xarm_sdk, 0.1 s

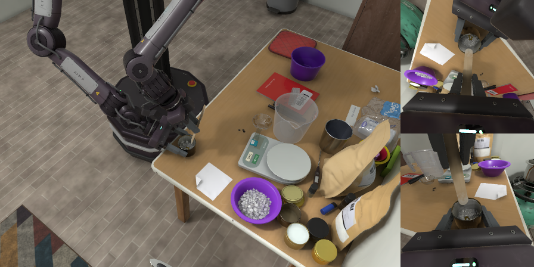R 506 90 27, 42 83 -37, 89 -46 0, 62. L 509 121 131, 9 51 -86, -99 16 -1, 22. Camera 1148 33 918, -61 10 -79, 16 99 0
right.set_servo_cartesian([505.7, 90.4, 26.6, 180.0, -68.1, 62.9])
right.set_gripper_position(476)
left.set_servo_cartesian([509.2, 121.0, 131.4, -179.3, 31.2, -98.8])
left.set_gripper_position(173)

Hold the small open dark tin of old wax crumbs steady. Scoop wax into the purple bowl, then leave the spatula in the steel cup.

right.set_servo_cartesian([506.0, 91.1, 26.5, 179.8, -68.0, 63.0])
right.set_gripper_position(433)
left.set_servo_cartesian([510.1, 120.4, 110.6, -179.3, 31.7, -99.0])
left.set_gripper_position(0)
